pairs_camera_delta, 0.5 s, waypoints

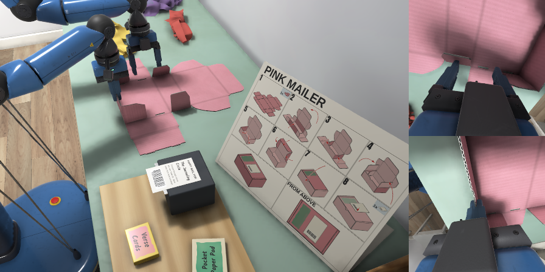R -276 -128 1100, 1 73 69, 92 -27 27, 3. L -203 -241 1237, 8 83 56, -91 29 -30, 80. Base. Camera 713, 0 -73 -68

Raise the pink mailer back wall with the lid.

R: position x=-1 y=+5 z=+2 rotation rx=-0.4 ry=+0.2 rz=+0.9 grip=-2 | L: position x=+12 y=+40 z=+3 rotation rx=+1.9 ry=-0.5 rz=+0.4 | base forward=+0 left=+0 turn_left=+0.0
